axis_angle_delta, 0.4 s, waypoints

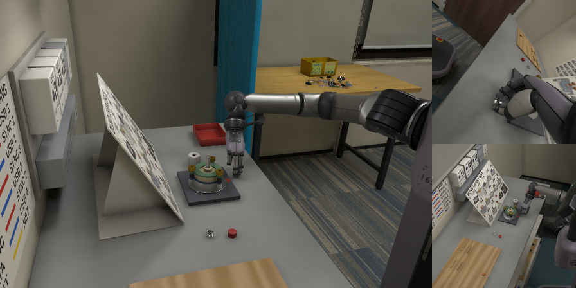R 286 -467 14, 0 0 -100, 59 81 0, 10, tips 12 27 104, 20 49 105, 5 50 105, -8 36 47. Base. Camera 872 263 546, -51 -74 -43, -83 56 4

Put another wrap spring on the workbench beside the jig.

position: 0.0 0.0 -0.2; rotation: -0.03 -0.27 0.96 0.4; gripper: 0.0; thumb: 0.0 0.3 0.0; index: 0.0 -0.2 0.0; middle: 0.0 -0.2 -0.1; ring: 0.0 0.0 0.0
base: 0.0 0.0 0.0
